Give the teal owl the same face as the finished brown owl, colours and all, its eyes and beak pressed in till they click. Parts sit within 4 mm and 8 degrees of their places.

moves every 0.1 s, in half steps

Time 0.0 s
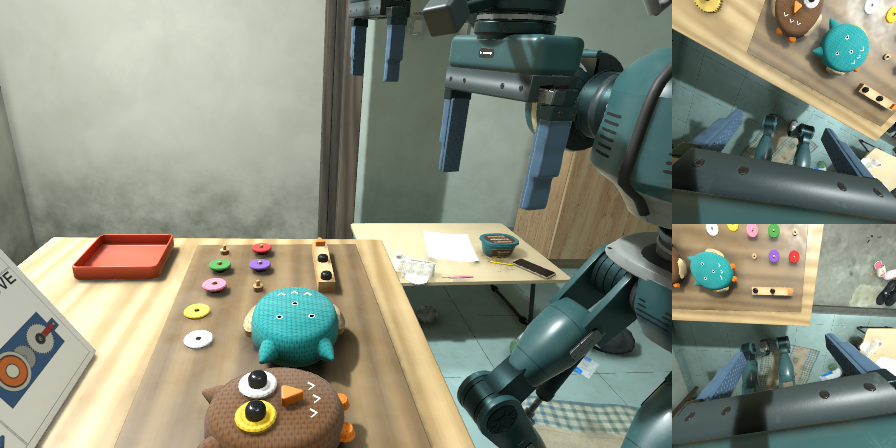C522 R514511431500600501464500593110e555470491 L536529351499600499464500593110e597493312

hold
B503498495
B512494482
B523489465
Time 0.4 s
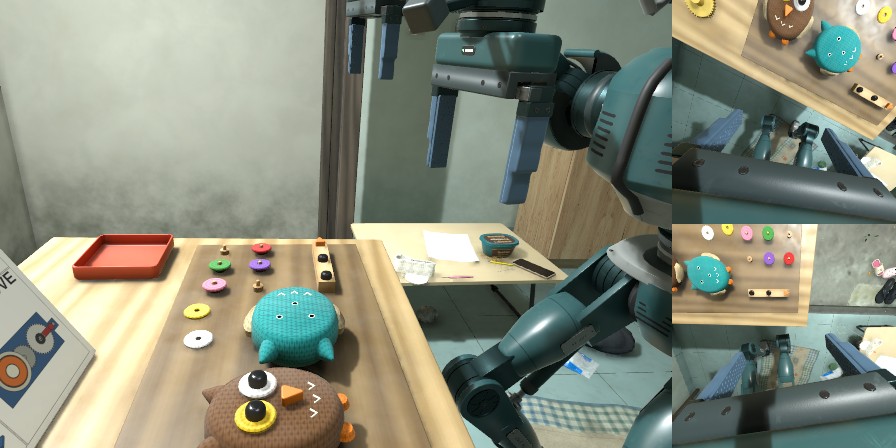C522 R513510434500600501466499594110e554469494 L533528353499600500467500594110e592493313

B533484450
B540480439
B542478435
B542478436
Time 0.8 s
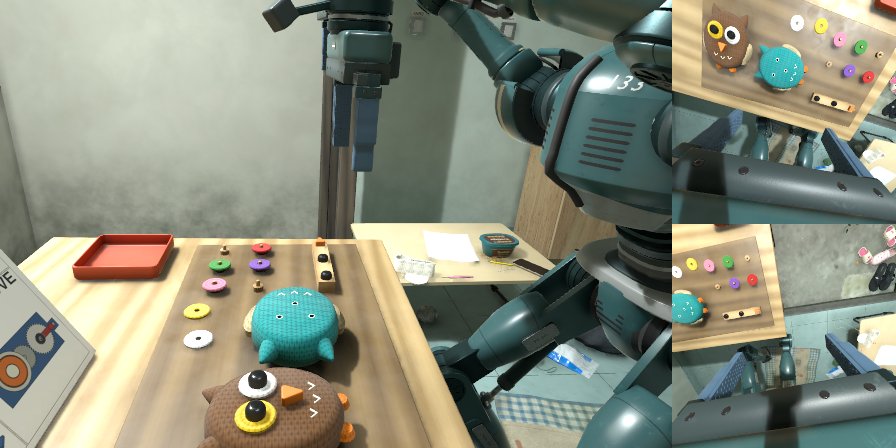C522 R497511463500600500486500599110e550470510 L501529380499600500486500599110e557493326

B537481443
B530485454
B520490469
B509496486
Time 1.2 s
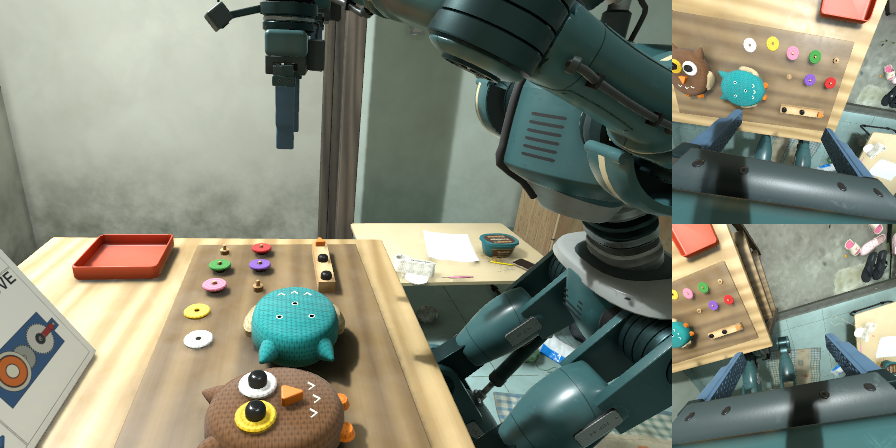C522 R490511482501600500498500600110e549470524 L484529399500600499498501600110e529493341

hold
hold
hold
hold
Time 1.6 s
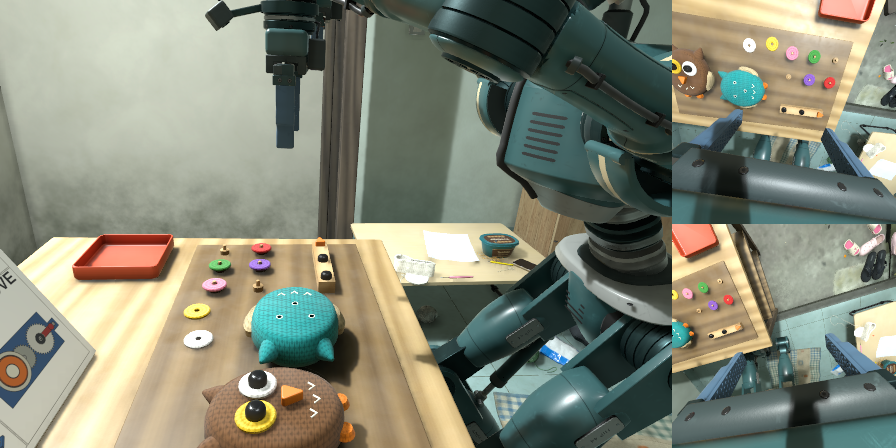C522 R491511481500600500498500600110e549470525 L484529399499600500498500600110e529493341

hold
hold
R506500513 L503516512500498500460
R512500528 L507534525500498500460
R519500540 L513552540500498500460
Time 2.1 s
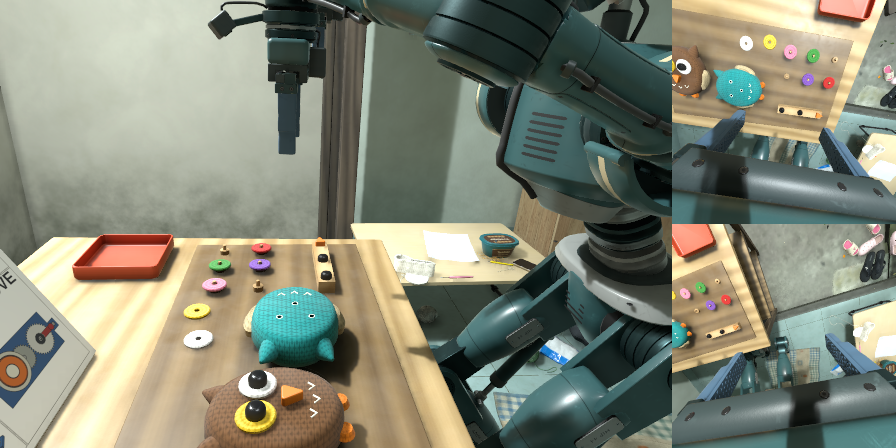C522 R492511484500600500498500600110e551470527 L485532401499600499497500600099e528494342

R522500544 L515564550500496500460
R519500538 L517572556500496500460
R512500528 L517574557500498500460
R506500515 L517576556502496499460
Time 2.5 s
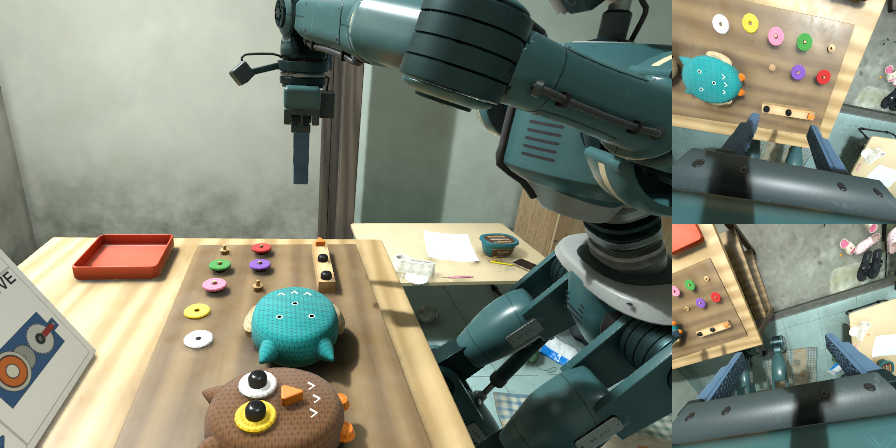C522 R496511492500600500498500600110e555473533 L488547413499600499495501600063e524500348

L517576556
L517574556500498500500
L517574557500498500500
L516570554500496500500
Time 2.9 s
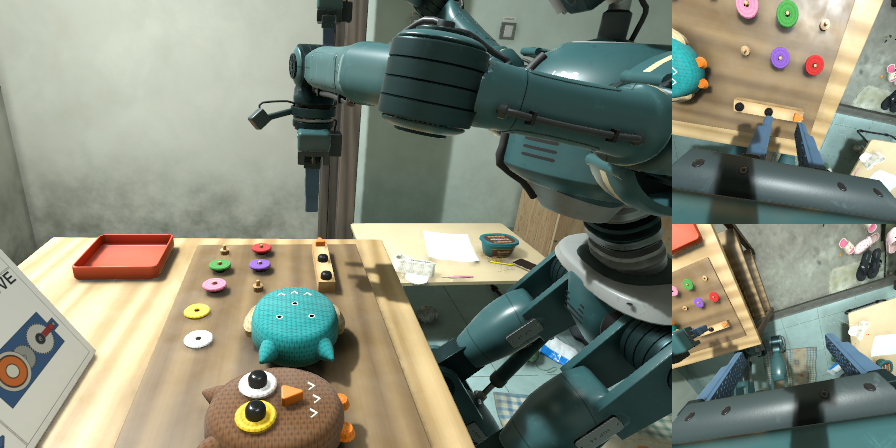C522 R496511493500600500498500600110e556473534 L492564425500600499492501600032e520508356

L515562548502496499500
L512548536502496499500e494516533
L507534525e497510521
L503516512
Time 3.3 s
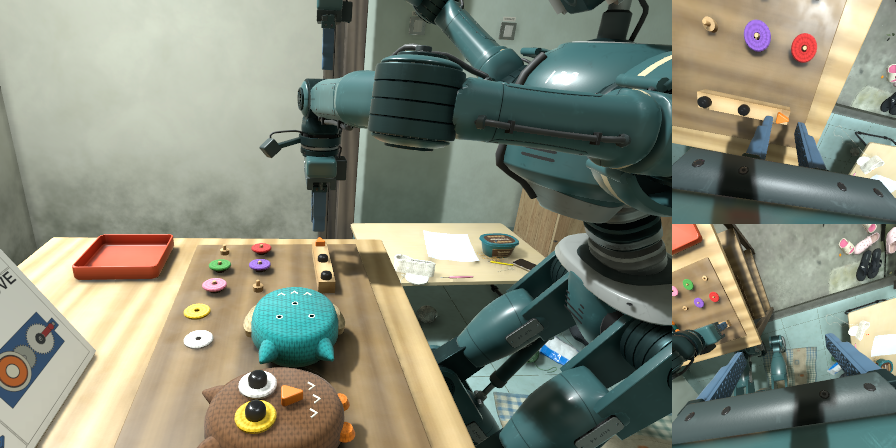C522 R496511493500600500498500600110e555473534 L494575434500600500490500599032e519512363

L501504504
hold
hold
L500500500
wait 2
L503510497
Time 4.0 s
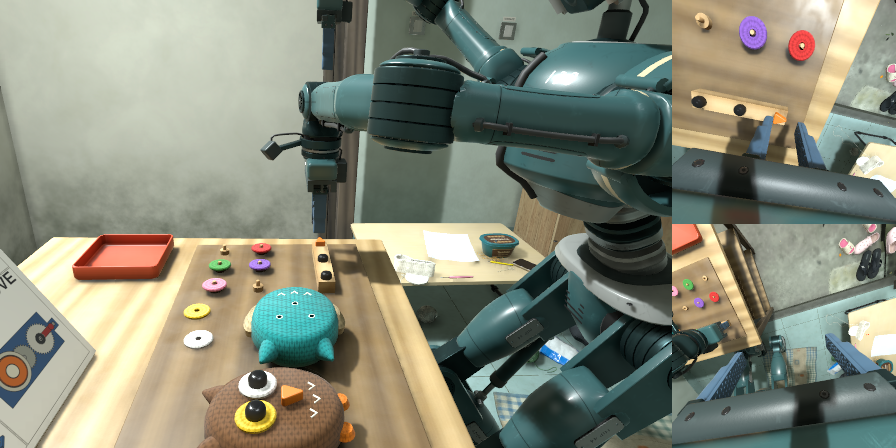C522 R496511493500600500498500600110e555473534 L494575434500600500490500599032e519513364

L507520494
L504528493
L503528495
L502522499
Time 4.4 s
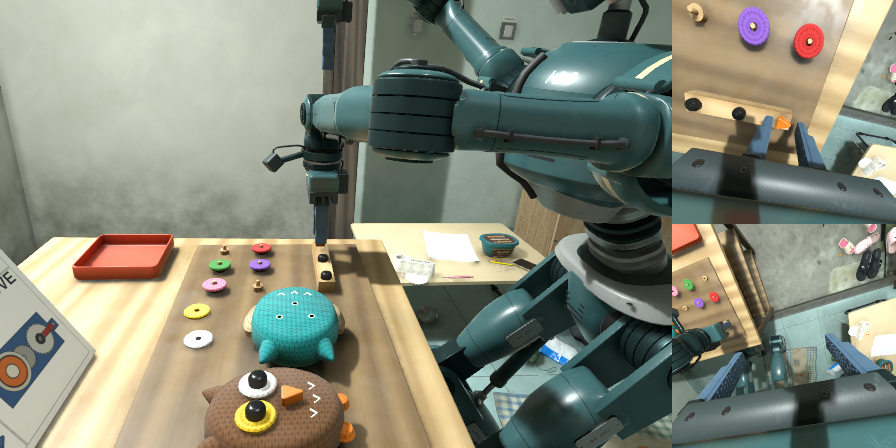C522 R496511493500600500498500600110e555473534 L495581433500600500490500599032e519516363

L500514500
L500508500
hold
hold
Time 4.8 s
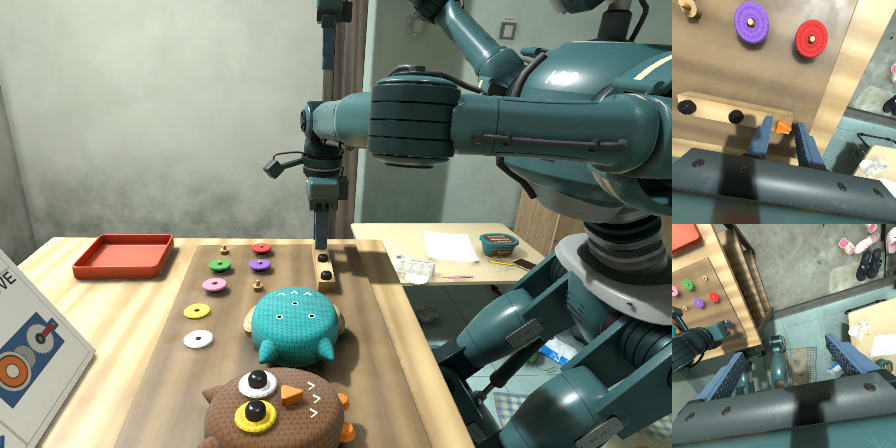C522 R496511493500600500498500600110e555473534 L495583433500600500490500599032e519517363

L500500500500500500468
hold
hold
hold
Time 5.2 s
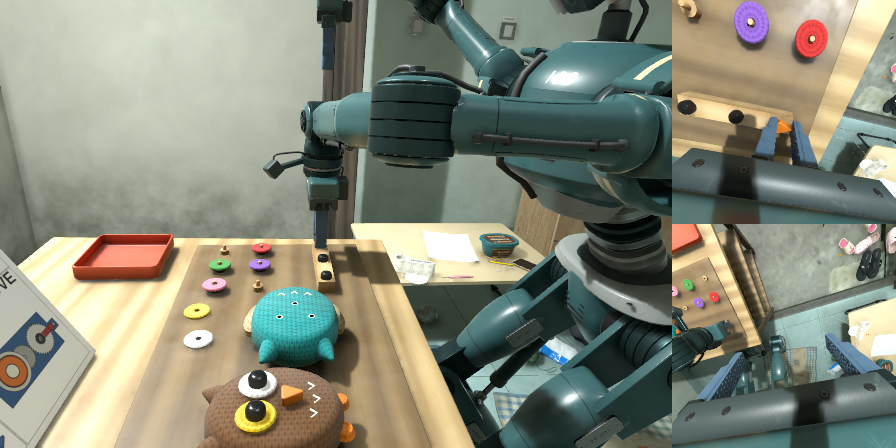C522 R496511493500600500498500600110e555473534 L495583433500600500490500599019e519517363

hold
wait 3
L500484500
L499466496
L498456476
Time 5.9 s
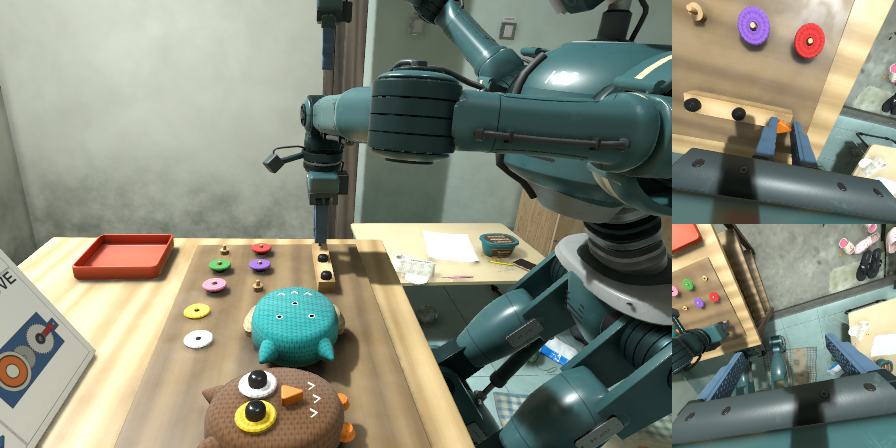C522 R496511493500600500498500600110e555473534 L495579433500600500490500599019e519515362

L493456452
L489466428
L487478412
L486486402
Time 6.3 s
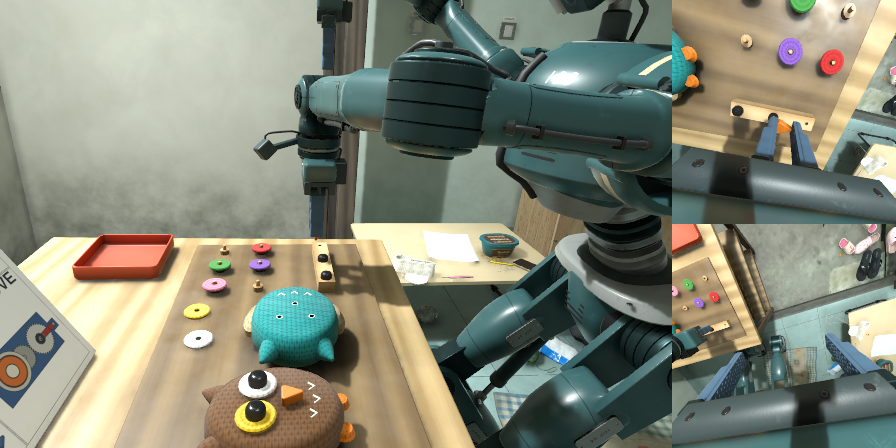C522 R496511493500600500498500600110e555473534 L494572421500600500490500599019e522511349

L486486402
L486486402498498501500
L487486404
L487486404e538490434
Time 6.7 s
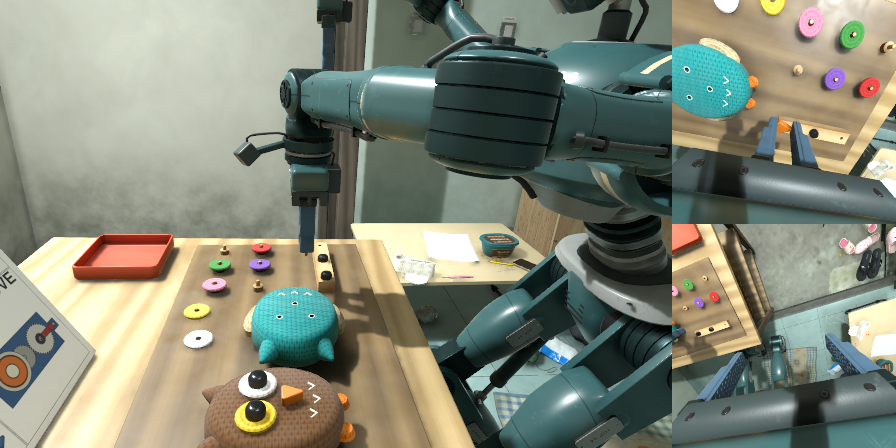C522 R496511493500600500498500600110e555473534 L491569397499600500489500599019e529510332

L487488404
L488488408499498498500
L490488418
L491490436
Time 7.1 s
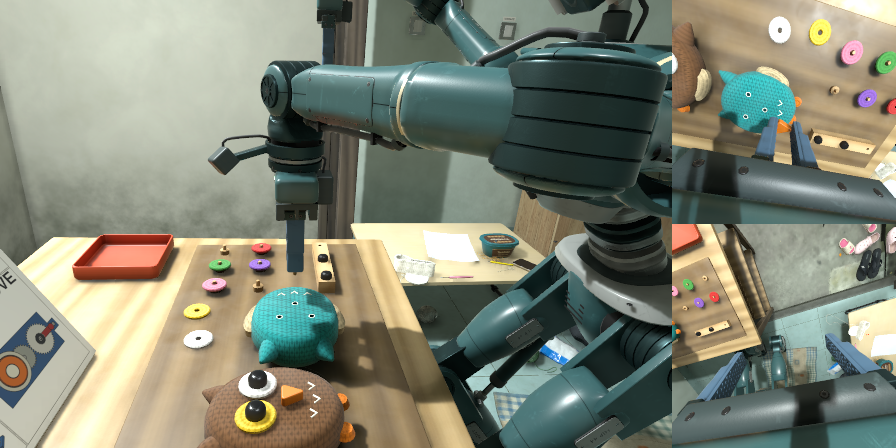C522 R496511493500600500498500600110e555473534 L488566377500600500488500599019e537509320

L492494456
R500500500 L496498478
hold
hold
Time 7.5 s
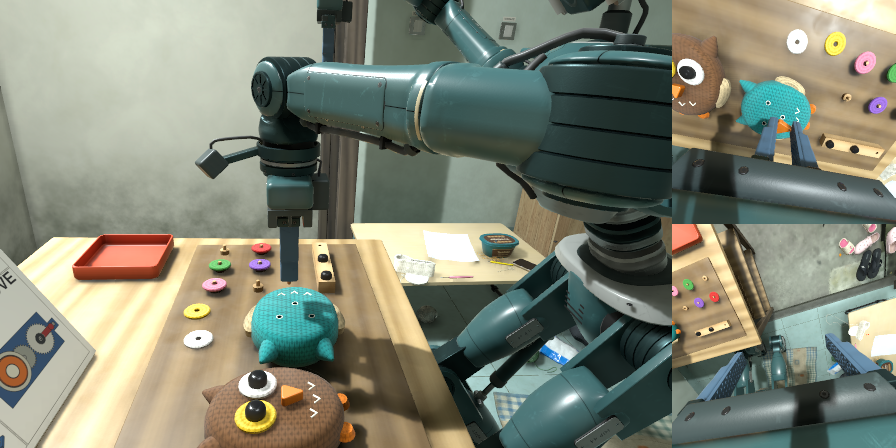C522 R496511493500600500498500600110e555473534 L487565371500600500488500599019e539510317

hold
hold
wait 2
L505512503
L511522503
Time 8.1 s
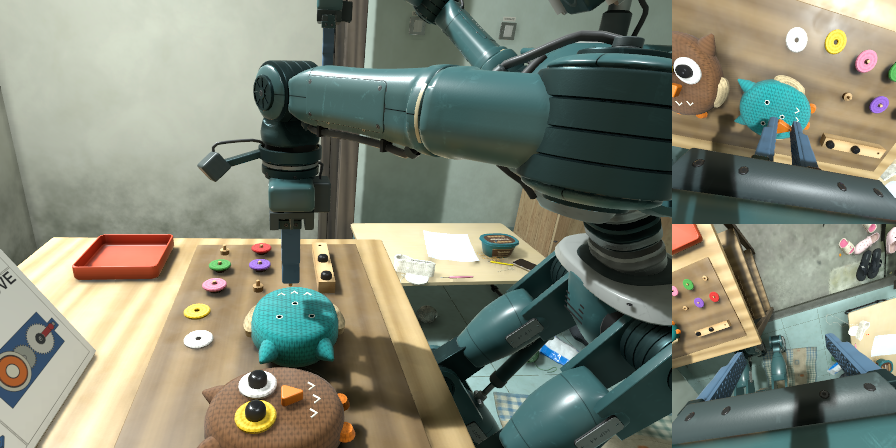C522 R496511493500600500498500600110e555473534 L488567372500600500488500599019e539510317

L511528503
L507526502
L503522503
L501516502
